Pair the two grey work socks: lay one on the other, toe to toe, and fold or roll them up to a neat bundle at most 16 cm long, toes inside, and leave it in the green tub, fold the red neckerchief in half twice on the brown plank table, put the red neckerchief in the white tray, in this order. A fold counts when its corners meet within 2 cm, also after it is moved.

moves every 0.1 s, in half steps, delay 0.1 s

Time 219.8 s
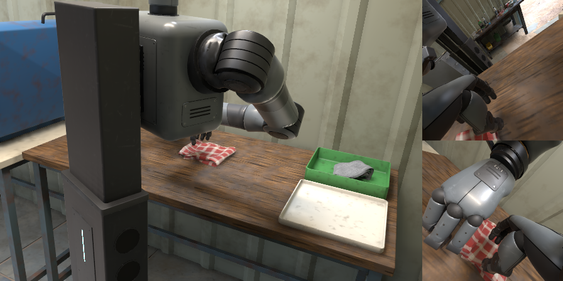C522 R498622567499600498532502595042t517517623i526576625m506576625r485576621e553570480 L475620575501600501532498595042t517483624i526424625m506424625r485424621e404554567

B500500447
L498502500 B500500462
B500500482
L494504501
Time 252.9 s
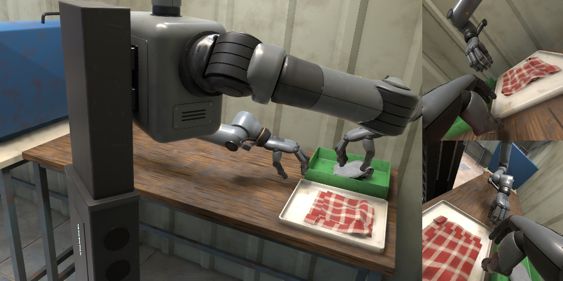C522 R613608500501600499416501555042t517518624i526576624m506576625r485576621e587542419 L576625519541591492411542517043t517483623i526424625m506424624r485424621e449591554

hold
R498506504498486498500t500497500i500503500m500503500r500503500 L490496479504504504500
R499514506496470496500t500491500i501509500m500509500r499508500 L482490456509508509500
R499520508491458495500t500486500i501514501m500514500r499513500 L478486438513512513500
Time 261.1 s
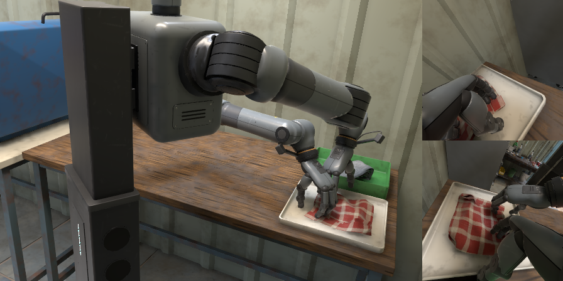C522 R610633505525597500422520440078t517499624i528594625m506594624r483594621e579551450 L582634480489599492429497571042t517483623i526424625m506424625r485424621e495581548

L498510500
hold
Rm500499501
R500498500
R500492500
R497490494
R495490486m500501500
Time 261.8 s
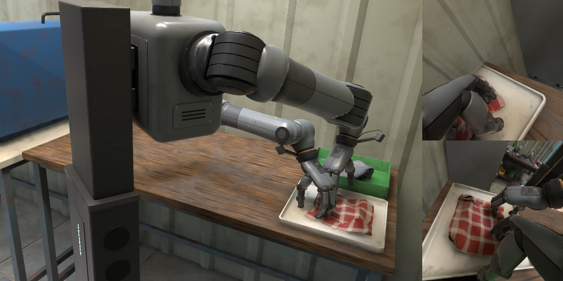C522 R610632504525597500422521441078t517499624i528594625m506593625r483594621e580550449 L582634480489599492429497571042t517483623i526424625m506424625r485424621e495581548

R493498485
R495510490
R498518496 Lm500496501
R500518500
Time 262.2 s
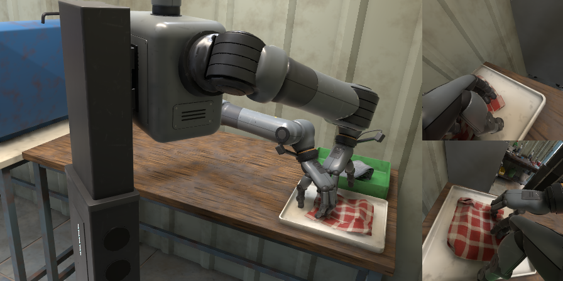C522 R609632502526597500422521441078t517499624i528594625m506594625r483594621e582550445 L582634480489599492429497571042t517483623i526424625m506424625r485424621e495581548

R500512500 L498504500506498497500
R500506500 L496494496513496489500
Rm500501500 L493488493518498482500
Rr500501500 L491486489522500480500m500500501
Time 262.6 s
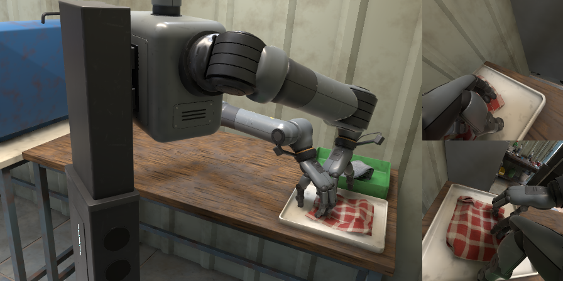C522 R609633502525597500422520441078t517499624i528594625m506593625r483594621e581551446 L581633480494600498428497569044t517483623i526424625m506421625r485424621e494581548

L491492487524500478500m500503499
Rm500501500 L491498485524502478500
L491506487520502480500
L495514494515500485500m500501500
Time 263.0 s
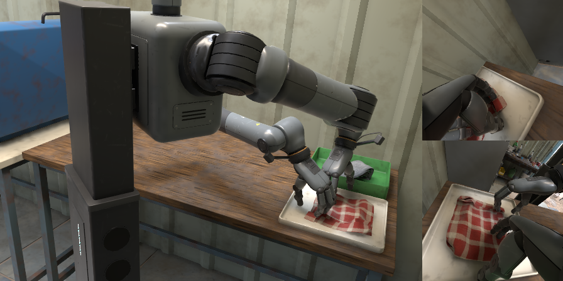C522 R609633502525597500422520441078t517499624i528594625m506594625r483594621e581551446 L580631478510598515428497569043t517483623i526424625m506423625r485424621e491583547

L498518498509500491500
L498516500
L500512502
L502506504500502500500
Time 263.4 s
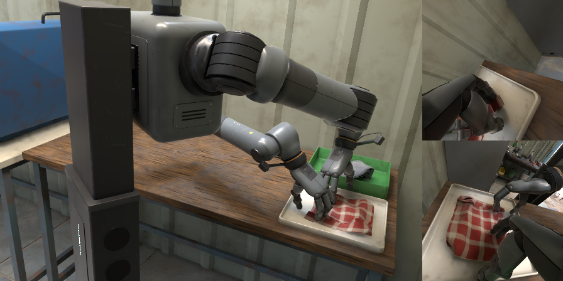C522 R609633502525597500422520441078t517499624i528594625m506594624r483594621e581551446 L580634478515597521428497569042t517483623i526424625m506424625r485424621e490585546

L503504506500504500500
Rm500502500 L505504508500504500500
L507502509500504500500
L507502509
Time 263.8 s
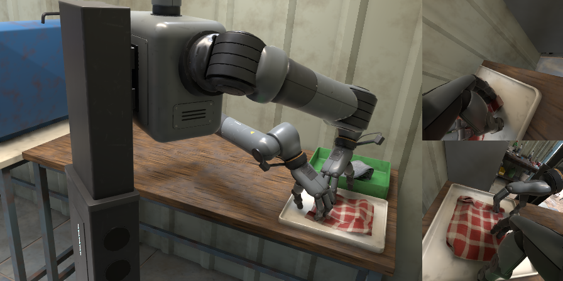C522 R609633502525597500422520441078t517499624i528594625m506594624r483594621e581551446 L580634479516597520429497571042t517483623i526424625m506424625r485424621e490584547

L505504510500504500500
L505504508
L505504508496502504500
L505504506489500513500
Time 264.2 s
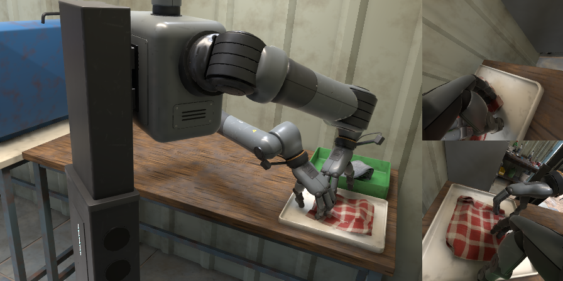C522 R609633502525597500422520441078t517499624i528594625m506594624r483594621e581551446 L582634480516597520431497572042t517483623i526424625m506424625r485424621e491583548

L505506506484500520500
L505506506482500522500
L505506506480498522500
L502506504480498520500
